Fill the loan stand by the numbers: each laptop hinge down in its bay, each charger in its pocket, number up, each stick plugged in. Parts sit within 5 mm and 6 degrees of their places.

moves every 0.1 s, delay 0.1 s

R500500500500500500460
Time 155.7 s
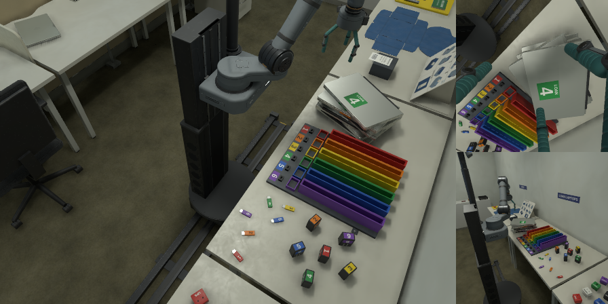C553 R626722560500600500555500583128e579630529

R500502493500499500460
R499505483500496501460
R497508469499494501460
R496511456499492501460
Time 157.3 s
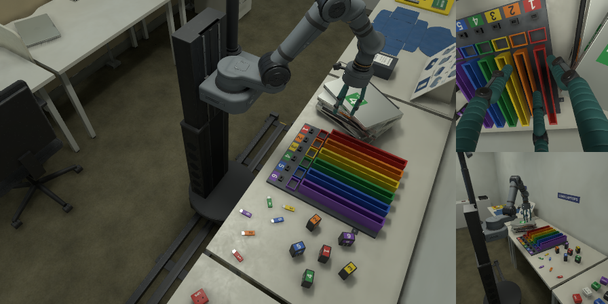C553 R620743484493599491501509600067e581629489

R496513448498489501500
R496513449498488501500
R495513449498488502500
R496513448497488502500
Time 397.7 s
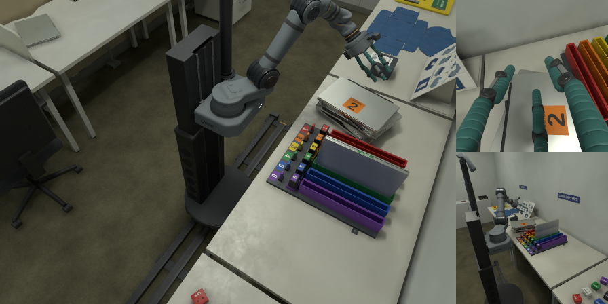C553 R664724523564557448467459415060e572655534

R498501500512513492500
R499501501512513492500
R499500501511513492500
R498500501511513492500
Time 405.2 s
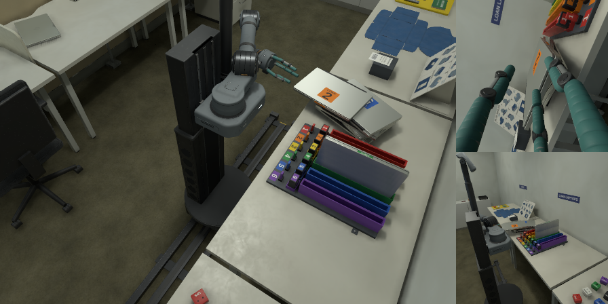C553 R581766571571500430439549438060e526713602

R511522488
R521510480
R527503474
R529500473
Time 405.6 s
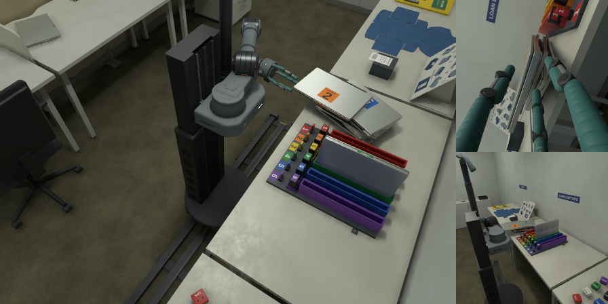C553 R588774565572499430440549437060e533717600

R529499473
R527499475
R522500480
R515500486
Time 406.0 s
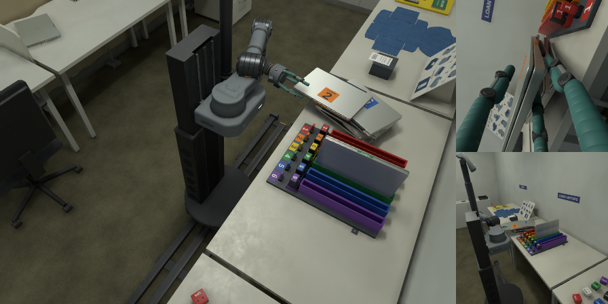C553 R600774553572500430440549437060e545716596

R507500493
hold
hold
hold
hold
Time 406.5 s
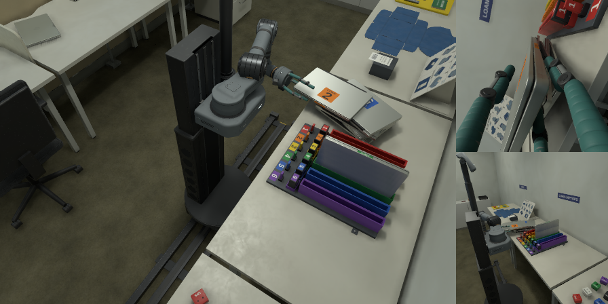C553 R602774550572500430440549437060e547715595

R500500500500500500460
R500500500500500500460
R500500500500500500460
R500500500500500500460
R500500500500500500460
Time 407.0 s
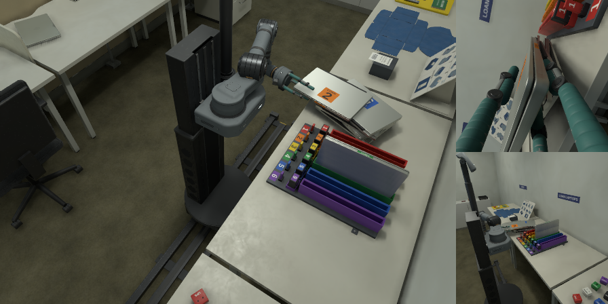C553 R602774550572500430440549437038e547715595

R500500500500500500462
hold
hold
hold
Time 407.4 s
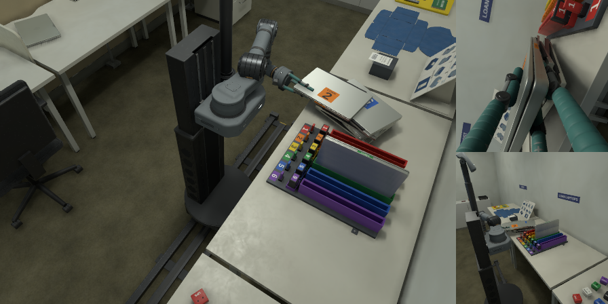C553 R602774550572500430440549437031e547715595

hold
R500499500
R500499500500499500500
hold
hold
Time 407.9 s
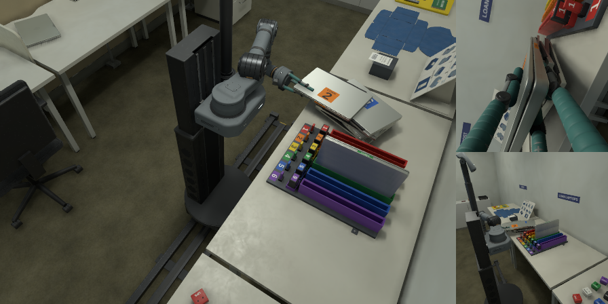C553 R602774550572500431440549437030e547715595

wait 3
R499498500
hold
hold
R500488500
R503476498499500501500
R511466492498503504500
R519461484497506506500
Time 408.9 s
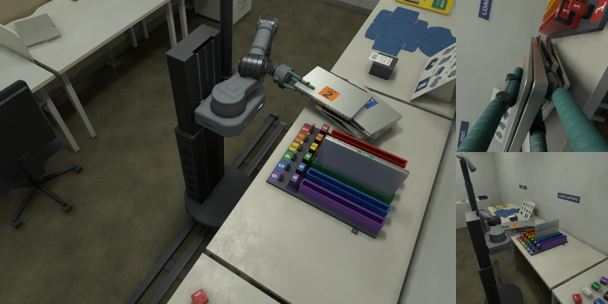C553 R604768550573504431437545437030e548704593

R525458478495508507500
R526453477494508508500
R526453477493507508500
R526455476493505507500
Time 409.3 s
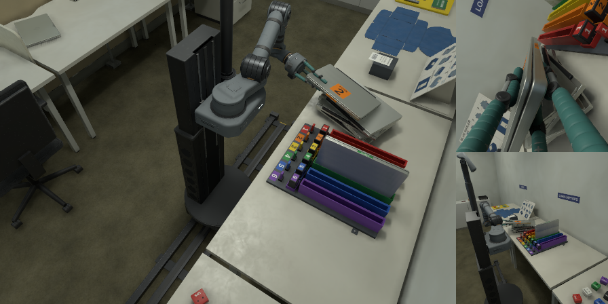C553 R615751541563516424423525442030e560681578

R526457474493504508500
R526458473494503509500
R525459472494501509500
R525460471493499509500
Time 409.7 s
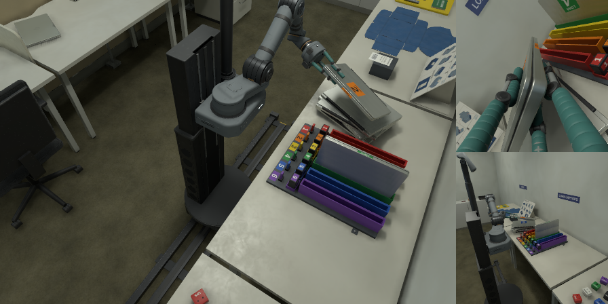C553 R626734529553525419416502446030e565666560

R524461470493498510500
R524463467492497510500
R523466466492494510500
R521468466492492510500
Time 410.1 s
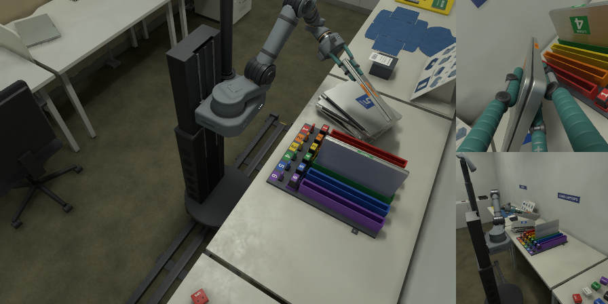C553 R638718513551532420423475441030e566656543

R519471466492491510500
R518474466492491509500
R516478467492490508500
R515479467492489507500
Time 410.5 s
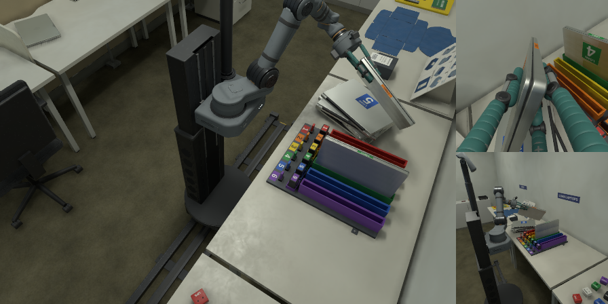C553 R646709500554537424438457435030e563649528

R513482468492488507500
R512484468491487507500
R512486468491487507500
R512487468491487506500
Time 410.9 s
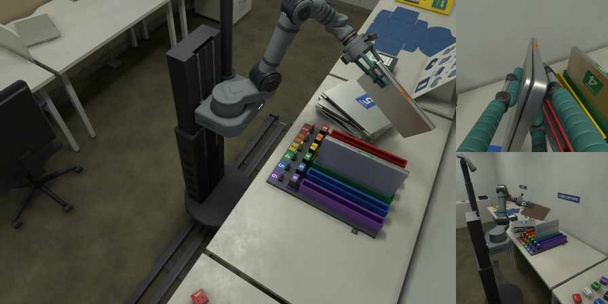C553 R653703484563540433463440429030e558646514

R510489469491487506500
R509490469490487506500
R508491468491487505500e491497478
R508491466491486505500e491497477
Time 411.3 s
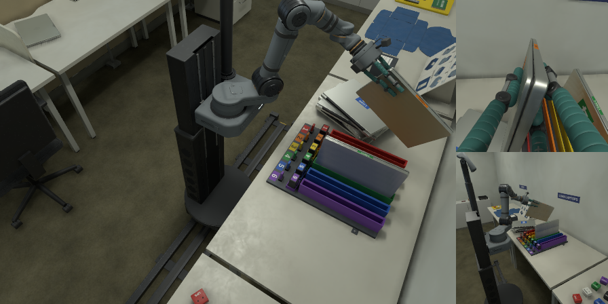C553 R658701472570541441484429431030e553644502

R503492465491487504500e490498476
R497493463492490504500
R490499467495494502500
R486504474
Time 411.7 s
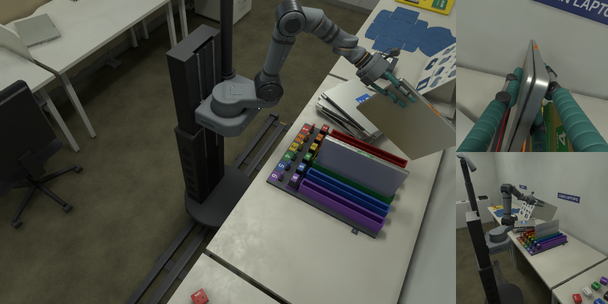C553 R659701456576542451503422438030e549643492

R489513485
R494516494
R498511500
R498501501499500499500
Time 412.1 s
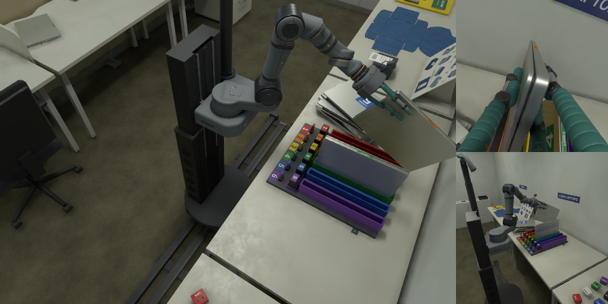C553 R656708450576542451503421438030e550643488

hold
hold
R503501495499500497500
R507508490500500497500
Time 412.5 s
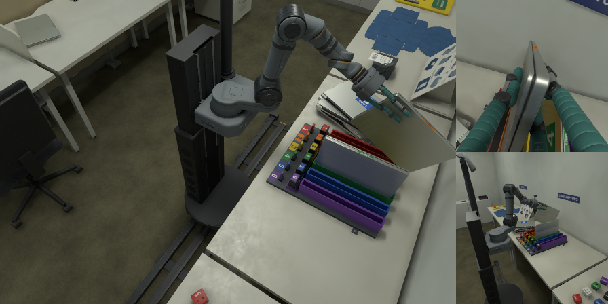C553 R656708450576542451504421438030e552643487

R502512492
R492513501
R482511511
R477509516
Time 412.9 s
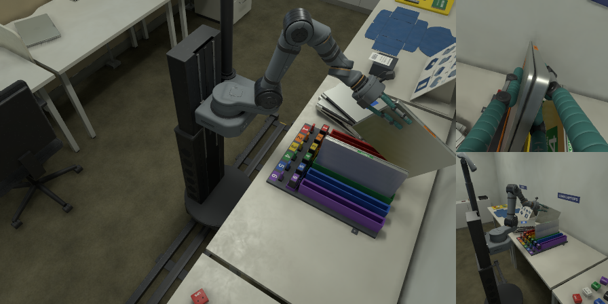C553 R655715448578539451502421439030e555644485

R475512515
R477514513e495500498
R480514512e498502491
R483514509e499503489
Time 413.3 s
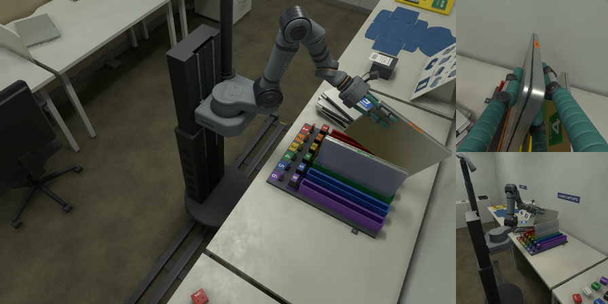C553 R645721455578538450501420440031e554644486

R483515508502500502500e499504490
R481517510e500506494
R481519510e502507499
R484518509e502507502
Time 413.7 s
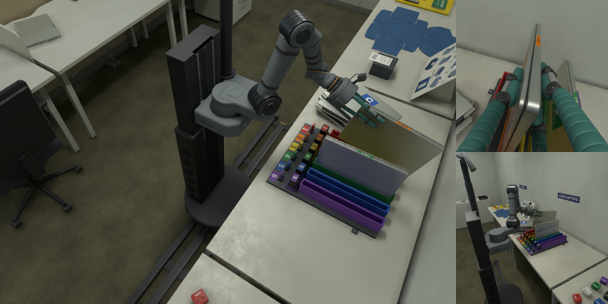C553 R639726459578538450500421439031e555647484

R487516507e501507503
R489514505e501505504
R489513505e500505504
R487510506e496503503
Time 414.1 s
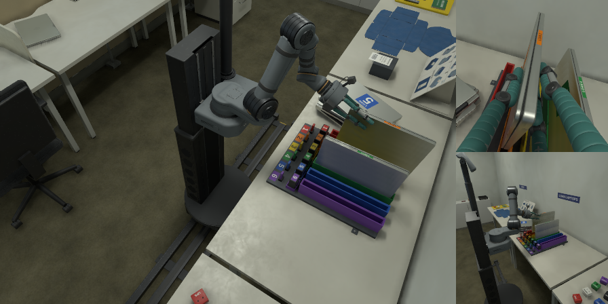C553 R634732462578539451501421439031e557650487

R484507508e492502504
R481503510
R480500513
R481498512
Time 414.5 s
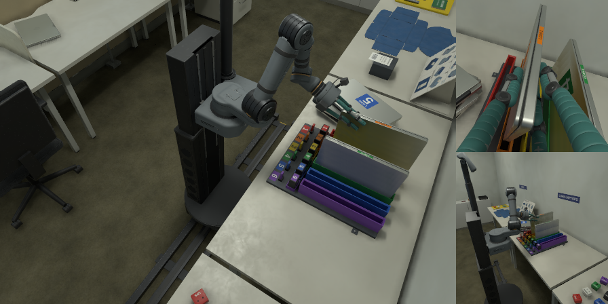C553 R627736466577541451502421439030e553650489

R485497509
R490498507
hold
hold
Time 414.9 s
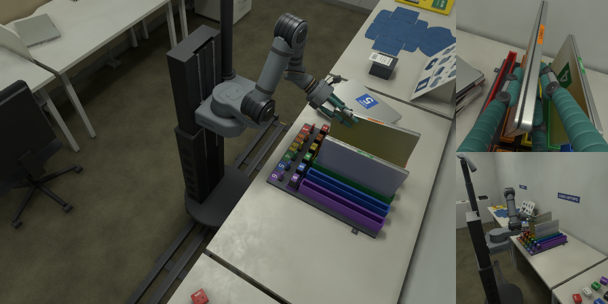C553 R623736468577540450501421439030e551651491

hold
R501489500
R506481497
R510472493
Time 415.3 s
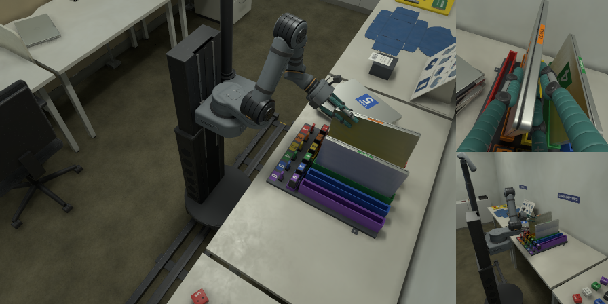C553 R625733468576543451504422438031e549649486

R512468491
R514468491
R515469491
R515470489
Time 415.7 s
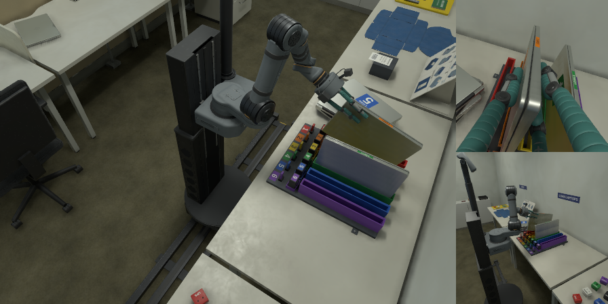C553 R630723464575544451505422438031e543645478

R516471488e492503485
R518473488e496505488
R518477487
R521480488
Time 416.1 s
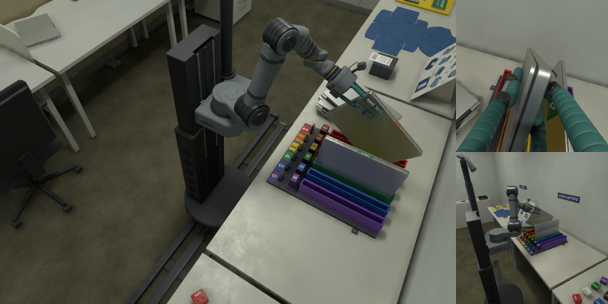C553 R639712458576543451504422437030e541646472

R523484487
R523486485
R523486485
R520487487
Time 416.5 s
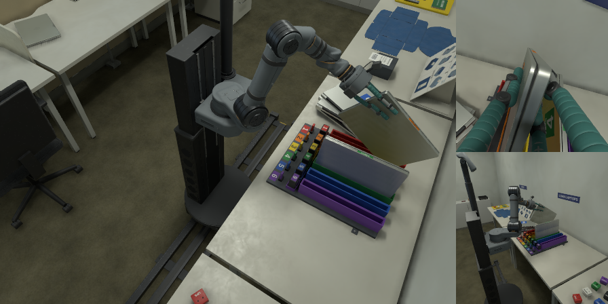C553 R650708451576543451504422437030e545647470

R516489491
R509492496
hold
R498495502
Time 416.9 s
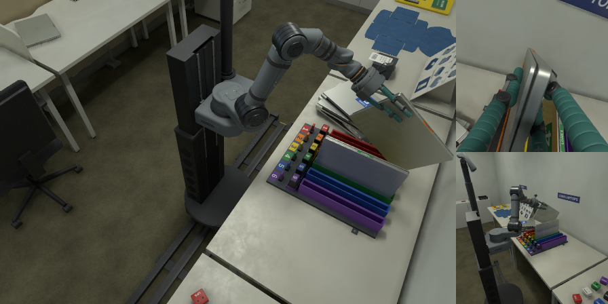C553 R655706448576542451503422438030e548647470

hold
hold
hold
R498495501
hold
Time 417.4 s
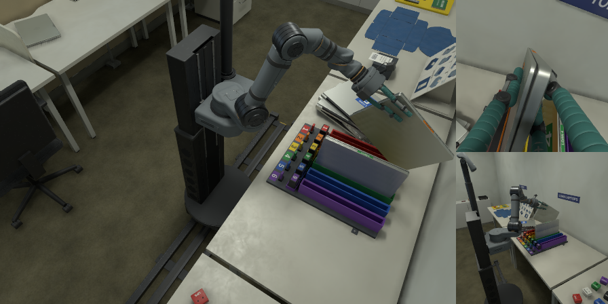C553 R655706448576542451503422438030e547647470

hold
R498495501
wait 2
R506497496
R514498492
